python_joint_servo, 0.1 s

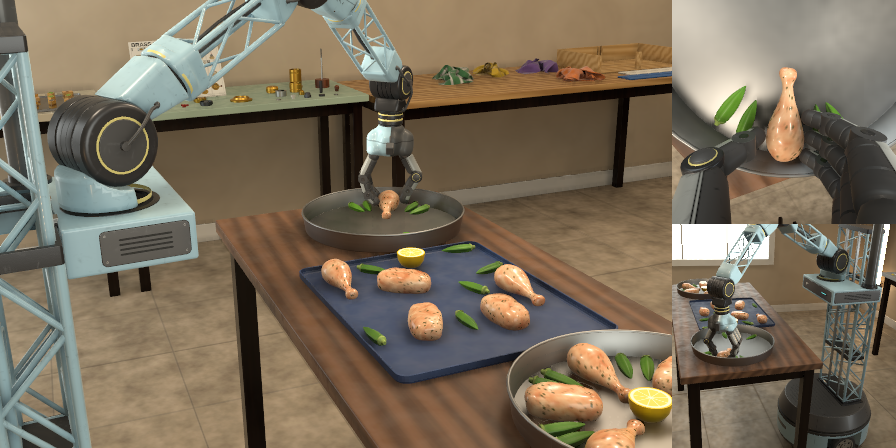R joints -20 56 15 75 -14 51 -113, 770 393 40, -2 2 -100, -87 50 3, 52, tips 0 -37 176, 30 31 177, 0 38 179, -30 34 178. Torso joints 533. Base. Camera -92 -1344 604, 36 88 -31, 92 -39 -3
arm.servo_j([-0.347, 0.980, 0.259, 1.309, -0.242, 0.895, -1.969])
arm.gripper.move(0.052)
arm.move_thumb(0.000, -0.037, 0.176)
arm.move_index(0.030, 0.031, 0.177)
arm.move_middle(0.000, 0.038, 0.179)
arm.move_ring(-0.030, 0.034, 0.178)
torso.move(0.533)
base.move(0.000, 0.000, 0.000)

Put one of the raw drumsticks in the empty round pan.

arm.gripper.move(0.055)
arm.move_thumb(0.000, -0.039, 0.176)
arm.move_index(0.030, 0.035, 0.178)
arm.move_middle(0.000, 0.039, 0.179)
arm.move_ring(-0.030, 0.036, 0.178)
